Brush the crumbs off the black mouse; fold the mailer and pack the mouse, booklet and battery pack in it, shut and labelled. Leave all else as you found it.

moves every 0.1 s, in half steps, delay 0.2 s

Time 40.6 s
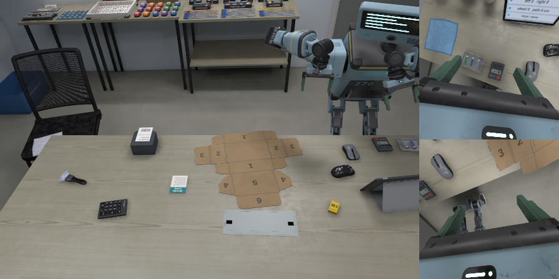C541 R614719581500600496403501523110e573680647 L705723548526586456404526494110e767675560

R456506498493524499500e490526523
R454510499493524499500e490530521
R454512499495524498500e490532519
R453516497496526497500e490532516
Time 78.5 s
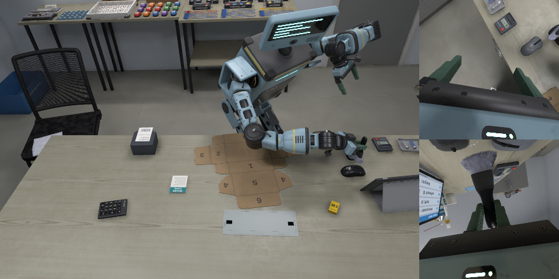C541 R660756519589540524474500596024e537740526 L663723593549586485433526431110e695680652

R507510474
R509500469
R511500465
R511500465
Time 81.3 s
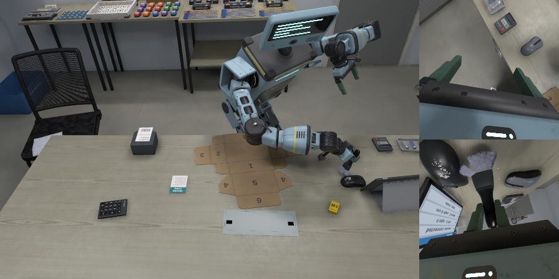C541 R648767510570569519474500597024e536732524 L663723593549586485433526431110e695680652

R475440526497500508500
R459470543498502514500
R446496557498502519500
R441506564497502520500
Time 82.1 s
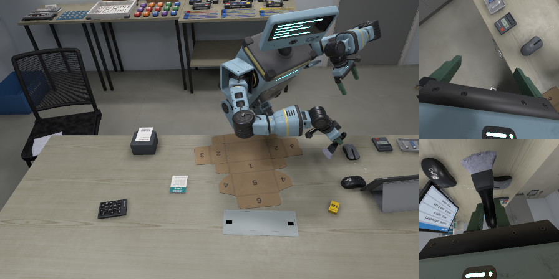C541 R632752525559579515476499597024e524718522 L662723593549586485433526431110e695680652

hold
hold
hold
R530500467504502482500
R557498432508506464500
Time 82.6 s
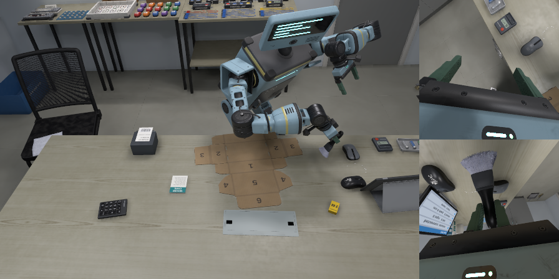C541 R631752527557581515477498597024e523717522 L663723593549586485433526431110e695680652

R566498414509508457500e515546503
R568494413508508455500e523548506
R568494413507508453500
R566498414507508456500
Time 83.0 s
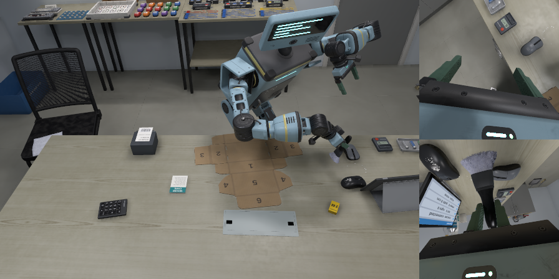C541 R640752515572567516479499598024e525724522 L662723593549586485433526431110e695680652

R563516421505506466500
R553534432505506475500
R522538459503504485500
R488532481
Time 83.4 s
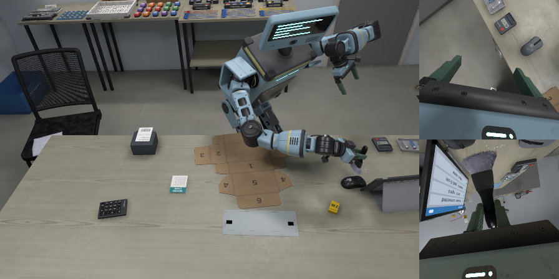C541 R653752498589542515483500599024e536736525 L662723593549586485433526431110e695680652

R471522492
R469516496
R468510494
R465502493
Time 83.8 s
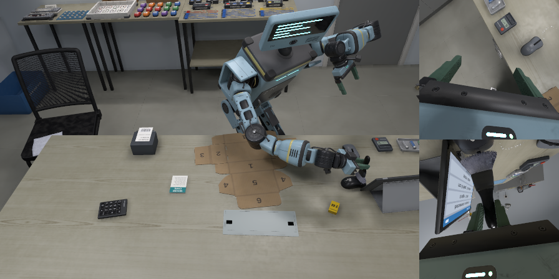C541 R653759492592536514485500599024e539742527 L662723593549586485433526431110e695680652

R461498493
R458496492
R458500492
R461504493
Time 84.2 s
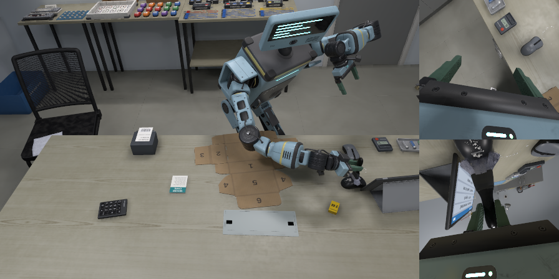C541 R646760491592536514485500599024e531743527 L663723593549586485433526431110e695680652

R463512494
R468516494
R470518495
R472518494
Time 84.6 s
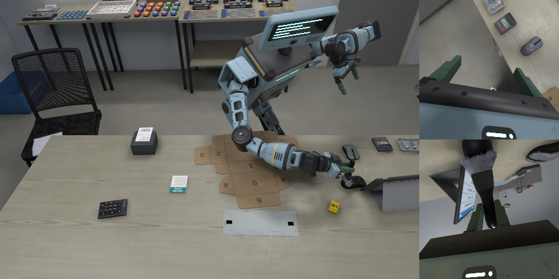C541 R637761489592536514485500599024e524744526 L662723593549586485433526431110e695680652

R472516494
R473514496
R470508495
R470496495
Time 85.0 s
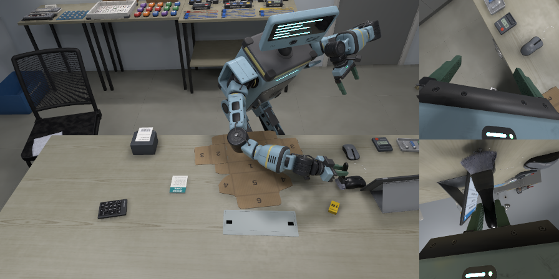C541 R631765488592536514485500599024e519746527 L663723593549586485433526431110e695680652

R473464496
R480436497
R489450497
R497482499
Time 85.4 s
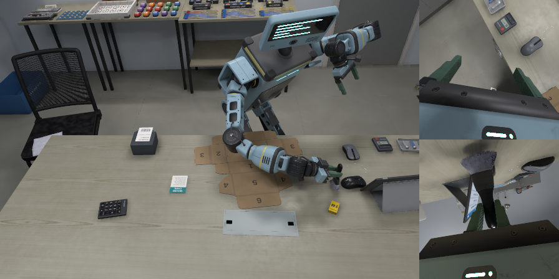C541 R625763488592536514485500599024e513746527 L662723593549586485433526431110e695680652

R500500500500500500500
hold
R508498503
R541492510
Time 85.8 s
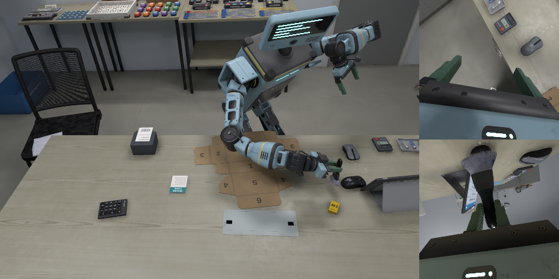C541 R623756487592536514485500599024e512743527 L663723593549586485433526431110e695680652

R580488520
R603490526e580486495
R607496524
R603500521
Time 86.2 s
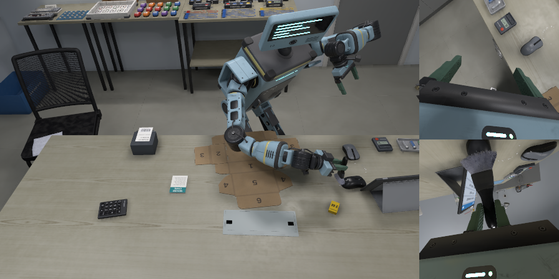C541 R632755489592536514485500599024e519742526 L662723593549586485433526431110e695680652

R600508520
R596524520
R581544517
R547554507
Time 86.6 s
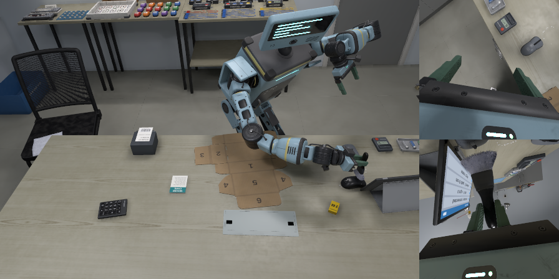C541 R654755493592536514485500599024e539740527 L662723593549586485433526431110e695680652

R511550499
R483532493
R466512491
R456500489
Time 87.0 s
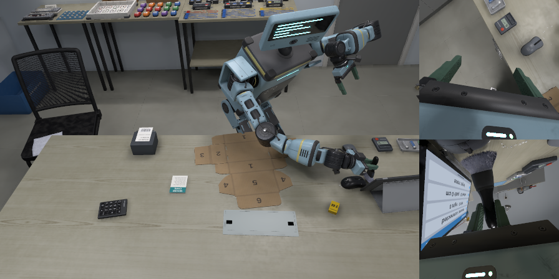C541 R665765495592536514485500599024e551743531 L663723593549586485433526431110e695680652

R451500492
R450500490
R450498490
R451500492
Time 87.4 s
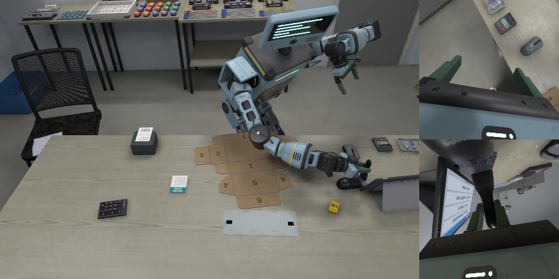C541 R657767494592536514485500599024e543746529 L663723593549586485433526431110e695680652

R453498493
R474486498
R497470508
R508450534
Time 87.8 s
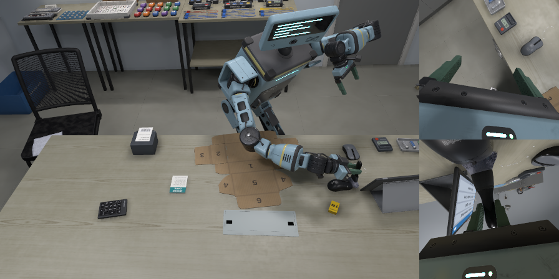C541 R646766492592536514485500599024e532747528 L663723593549586485433526431110e695680652

R501438558
R490450582
R485476589
R490494559e468484494
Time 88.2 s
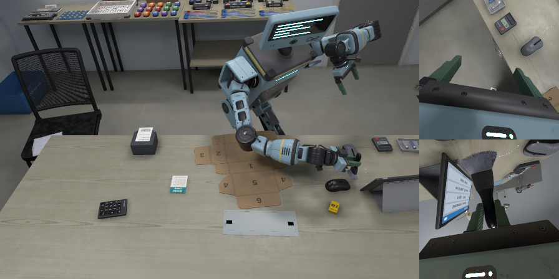C541 R646757498592536514485500599024e527742526 L663723593549586485433526431110e695680652

R496498522e489490497
hold
hold
R493504456
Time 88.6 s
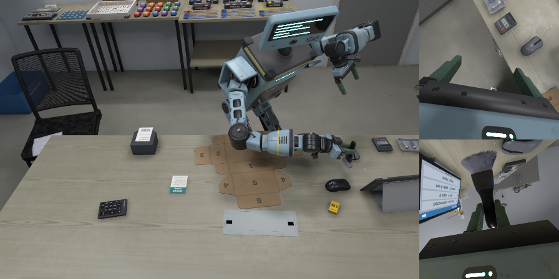C541 R644754511592536514485500599024e520739525 L662723594549586485433526431110e695680652

R485510413
R480522396
R480530409500502500500
R478528444
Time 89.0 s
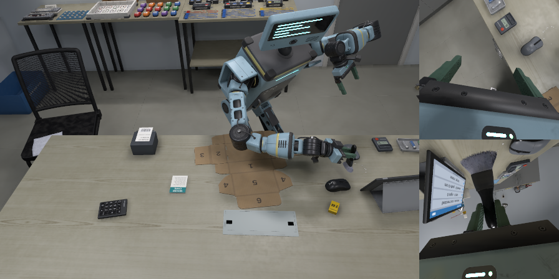C541 R643755502592536514485500599024e522741525 L662723594549586485433526431110e695680652

R475522477
R470516493
R470508495
R470504495
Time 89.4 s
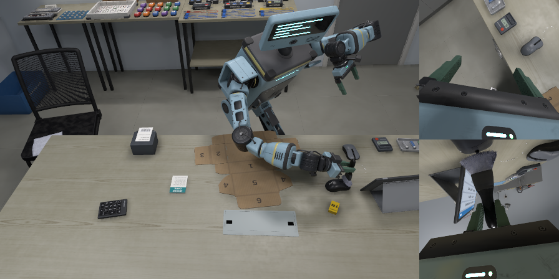C541 R637760489592536513486500599024e524744526 L663723593549586485433526431110e695680652

R470502495
R468498494
R468496494
R468496494
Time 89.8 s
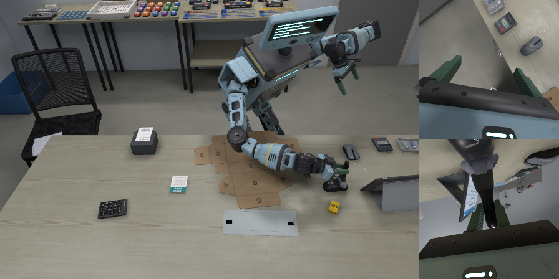C541 R631761488592536513486500599024e518744527 L663723593549586485433526431110e695680652

R469496496
R468496494
R475494495499500503500
R497482499497500515500
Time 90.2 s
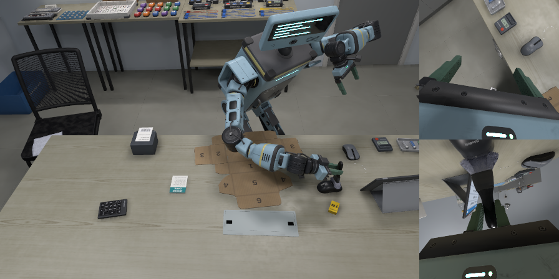C541 R624761487592536513486500599024e513744527 L663723593549586485433526431110e695680652

R523472506495498530500
R542480508494500537500
R548500507494500537500
R541514506493500535500
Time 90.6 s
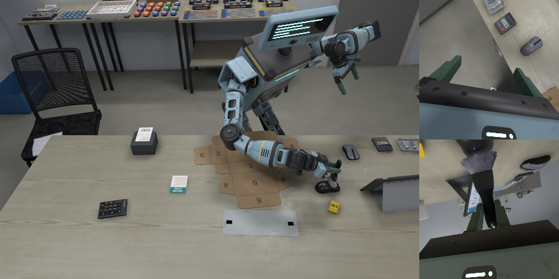C541 R623757487588546513485500599024e513738525 L662723593549586485433526431110e695680652

R527522504494500528500
R510528502497502515500
R496528500498502505500
R486524498
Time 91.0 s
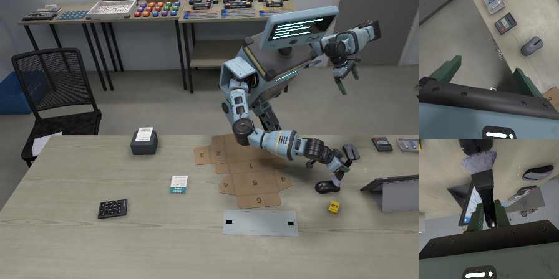C541 R631759488574567511485500599024e526730523 L663723593549586485433526431110e695680652

R482516496
R478514496
R476516497
R476518497
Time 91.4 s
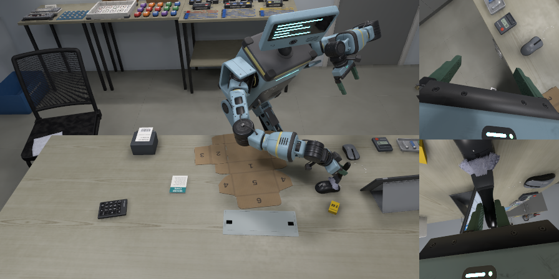C541 R629764488572568510486500599024e525731523 L662723593549586485433526431110e695680652

R475516495
R470516495
R465518493
R463520494
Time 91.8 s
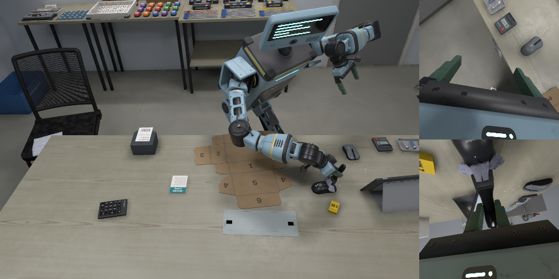C541 R625766487573568510486501599024e520733523 L662723594549586485433526431110e695680652

R463514494
R468482494
R472452494e482470496
R487452497e491470496
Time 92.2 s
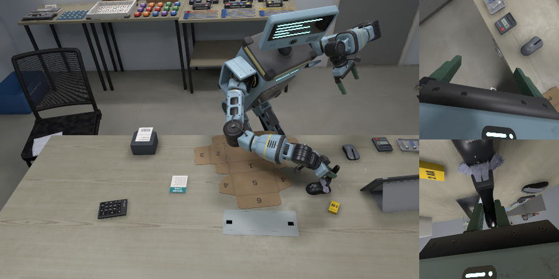C541 R618766486573567510486501599024e514733524 L662723594549586485433526431110e695680652

R496480500
hold
hold
R466494495
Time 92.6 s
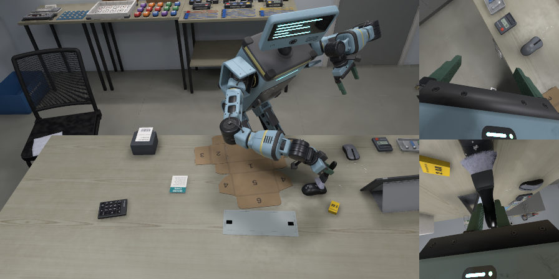C541 R614759486572568510486500599024e511728523 L662723594549586485433526431110e695680652

R437492492500502500500
R444502491
R470518498
R487526497
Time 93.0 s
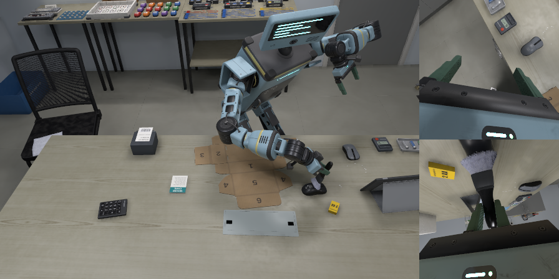C541 R607758485572568509487500599024e505728524 L663723593549586485433526431110e695680652

R492526497
R487520497
R483516498
R480516497
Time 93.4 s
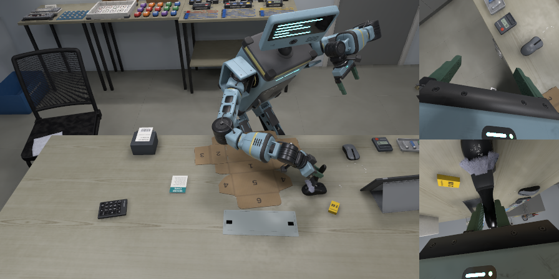C541 R603762484572568510487500599024e502730526 L663723593549586485433526431110e695680652

R480516497
R479518498
R477518498
R476516497
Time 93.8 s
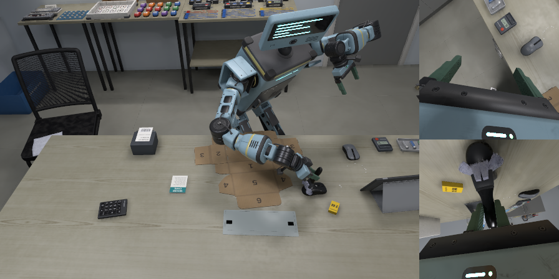C541 R599765484572568509487500599024e499731527 L662723594549586485433526431110e695680652

R478506496
R482486496
R487466500
R488446499501500493500
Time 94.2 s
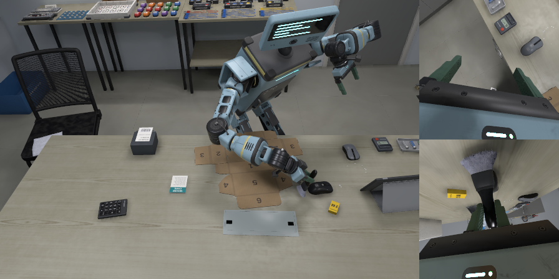C541 R594768483572568509487500599024e495731528 L663723593549586485433526431110e695680652

R487438497503500487500
R492458497503500489500
R497484499
hold
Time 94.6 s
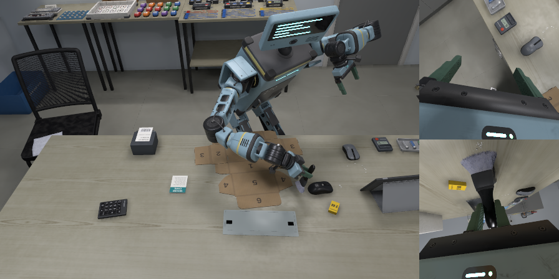C541 R591758483575565510487500599024e492729529 L663723593549586485433526431110e695680652

hold
R530500489501500488500
R563502479503500476500
R578504476504498473500
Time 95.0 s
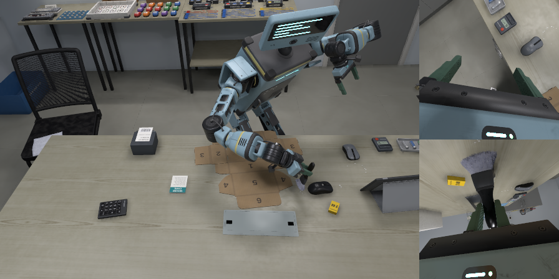C541 R590756483577563510487499599024e492729529 L663723593549586485433526431110e695680652

R575502475504498473500
R562510481503500471500
R548522489504500473500
R533526494502500483500
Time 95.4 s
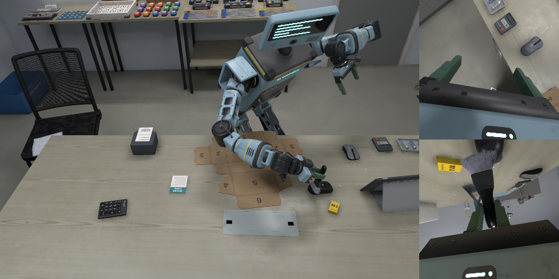C541 R605756477587548513485500599024e504735526 L663723593549586485433526431110e695680652

R523524497
R518520495
R518518495500502500500
R521516493
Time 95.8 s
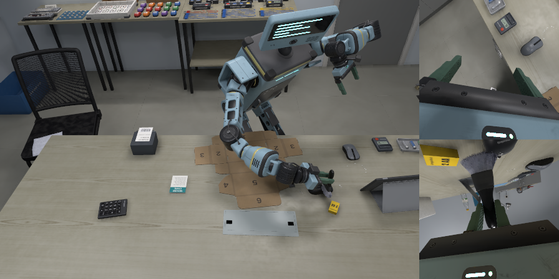C541 R613761475592536514485500599024e512742527 L662723593549586485433526431110e695680652

R523514493
R525510492
R524506494
R520486499
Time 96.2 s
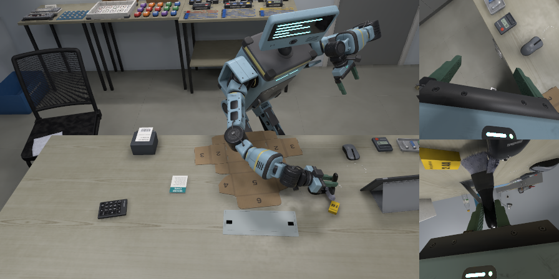C541 R617764474592536513486500599024e517743526 L662723593549586485433526431110e695680652

R513466504
R505452513e484476490
R497454524e467476492
R489470548
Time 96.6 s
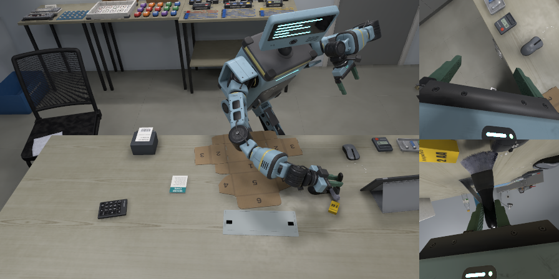C541 R621762474592536513486500599024e521742526 L663723593549586485433526431110e695680652

R484492574
R480514584
R481520577
R489516548
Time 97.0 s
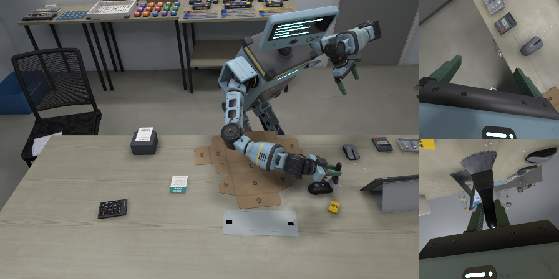C541 R620756484592537512487500599024e510739526 L663723593549586485433526431110e695680652

R497506520
hold
R499500498500498500500
hold
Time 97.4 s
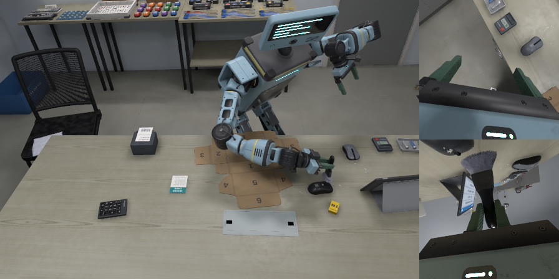C541 R618759495592536513486500599024e502740528 L662723593549586485433526431110e695680652

hold
R492510502
R483520506
R488522508
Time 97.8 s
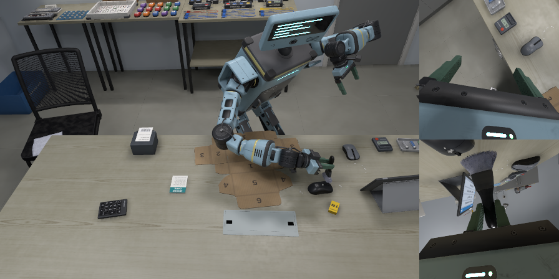C541 R617759494592536513485500599024e502740528 L662723593549586485433526431110e695680652

R500520509500498500500
R508518512
R511518512
R514514515
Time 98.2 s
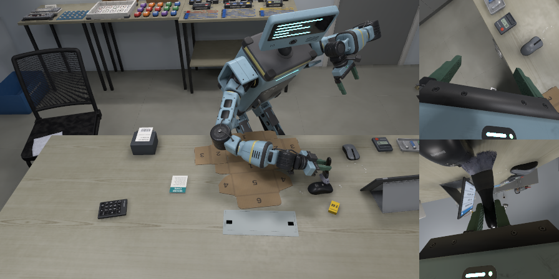C541 R616763496592536514485500599024e500742529 L662723593549586485433526431110e695680652

R517512516
R519510515
R518502513
R512478505
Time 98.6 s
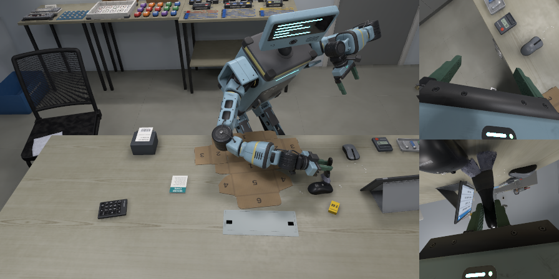C541 R619766499592536514485500599024e501744529 L662723593549586485433526431110e695680652

R503454496
R493446472
R486454451
R480478440
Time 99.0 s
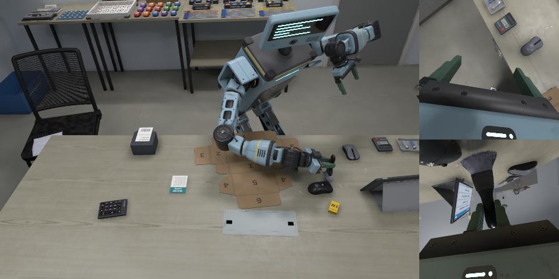C541 R621762500592537514485500599024e503742528 L663723593549586485433526431110e695680652

R479500441
R478512457
R480516479
R478518491
